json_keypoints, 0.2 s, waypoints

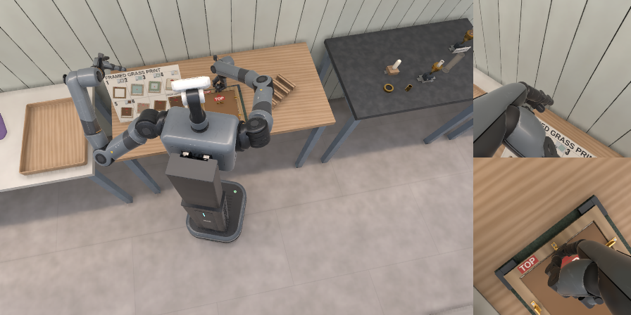R 560 100 93, -46 68 -58, 33 -48 -82, 0, tips 35 77 94, 29 109 121, 6 41 65, -13 37 59. L 353 487 469, 63 -40 -67, -41 -90 14, 96, tips 17 13 122, 29 -106 123, 6 -107 125, -18 -107 121. Base. Camera -449 -226 1529, 38 6 -92, 17 -99 0
{"right": {"points": [615.2, 18.7, 162.7, 556.9, 104.6, 101.6, 563.4, 95.0, 85.3], "thumb": [35.0, 77.4, 94.2], "index": [29.4, 108.7, 120.8], "middle": [5.6, 40.6, 64.6], "ring": [-13.0, 37.4, 59.3]}, "left": {"points": [277.3, 535.1, 549.3, 329.1, 435.3, 477.7, 377.2, 539.5, 461.2], "thumb": [16.8, 12.6, 122.0], "index": [29.1, -105.9, 123.5], "middle": [5.6, -106.9, 124.6], "ring": [-18.0, -107.0, 121.0]}, "base": [0.0, 0.0, 0.000]}

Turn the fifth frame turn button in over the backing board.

{"right": {"points": [584.4, 43.5, 168.3, 526.1, 129.3, 107.1, 532.6, 119.8, 90.8], "thumb": [34.9, 77.3, 94.4], "index": [29.3, 110.2, 120.1], "middle": [5.6, 40.5, 64.8], "ring": [-12.5, 36.8, 59.8]}, "left": {"points": [276.8, 535.4, 549.5, 328.7, 435.6, 477.9, 376.8, 539.9, 461.4]}}
